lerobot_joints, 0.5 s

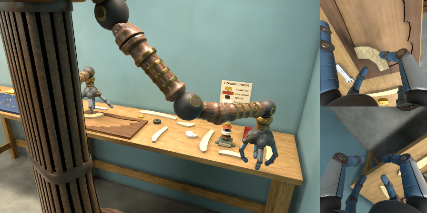R joints 77 42 -71 65 40 -83 -47, 574 -680 952, 0 0 -100, 87 50 0, 75, tips 0 -47 179, 47 0 179, 0 47 179, -48 0 179. L joints -12 -17 42 112 11 -99 23, 353 485 939, 0 0 -100, -64 -76 0, 55, tips 0 37 179, 143 0 161, 0 -37 179, -142 0 161. Torso joints 658. Base. Camera -481 -1065 1664, 65 65 -38, 71 -70 0
{"right_j1.pos": 76.7, "right_j2.pos": 42.5, "right_j3.pos": -71.2, "right_j4.pos": 65.2, "right_j5.pos": 40.0, "right_j6.pos": -83.5, "right_j7.pos": -46.7, "right_grip.pos": 38, "right_thumb_x.pos": 0.0, "right_thumb_y.pos": -47.2, "right_thumb_z.pos": 178.7, "right_index_x.pos": 47.2, "right_index_y.pos": 0.0, "right_index_z.pos": 179.0, "right_middle_x.pos": 0.0, "right_middle_y.pos": 47.0, "right_middle_z.pos": 179.0, "right_ring_x.pos": -47.5, "right_ring_y.pos": 0.0, "right_ring_z.pos": 179.0, "left_j1.pos": -11.6, "left_j2.pos": -17.0, "left_j3.pos": 41.9, "left_j4.pos": 111.8, "left_j5.pos": 11.2, "left_j6.pos": -98.7, "left_j7.pos": 22.7, "left_grip.pos": 28, "left_thumb_x.pos": 0.0, "left_thumb_y.pos": 37.2, "left_thumb_z.pos": 179.0, "left_index_x.pos": 142.6, "left_index_y.pos": 0.0, "left_index_z.pos": 160.6, "left_middle_x.pos": 0.0, "left_middle_y.pos": -37.4, "left_middle_z.pos": 178.9, "left_ring_x.pos": -142.0, "left_ring_y.pos": 0.0, "left_ring_z.pos": 161.0, "t1.pos": 657.8, "forward.pos": 0.0, "left.pos": 0.0, "turn_left.pos": 0.0}

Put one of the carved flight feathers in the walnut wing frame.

{"right_j1.pos": 76.7, "right_j2.pos": 42.5, "right_j3.pos": -71.2, "right_j4.pos": 65.3, "right_j5.pos": 40.0, "right_j6.pos": -83.5, "right_j7.pos": -46.7, "right_grip.pos": 38, "right_thumb_x.pos": 0.0, "right_thumb_y.pos": -47.2, "right_thumb_z.pos": 179.3, "right_index_x.pos": 47.5, "right_index_y.pos": 0.0, "right_index_z.pos": 179.1, "right_middle_x.pos": 0.0, "right_middle_y.pos": 46.7, "right_middle_z.pos": 178.3, "right_ring_x.pos": -47.7, "right_ring_y.pos": 0.0, "right_ring_z.pos": 179.1, "left_j1.pos": -11.5, "left_j2.pos": -16.9, "left_j3.pos": 42.1, "left_j4.pos": 112.2, "left_j5.pos": 11.4, "left_j6.pos": -99.2, "left_j7.pos": 22.4, "left_grip.pos": 28, "left_thumb_x.pos": 0.0, "left_thumb_y.pos": 37.8, "left_thumb_z.pos": 179.6, "left_index_x.pos": 146.6, "left_index_y.pos": 0.0, "left_index_z.pos": 156.7, "left_middle_x.pos": 0.0, "left_middle_y.pos": -38.0, "left_middle_z.pos": 179.5, "left_ring_x.pos": -145.4, "left_ring_y.pos": 0.0, "left_ring_z.pos": 158.1, "t1.pos": 657.7, "forward.pos": 0.0, "left.pos": 0.0, "turn_left.pos": 0.0}
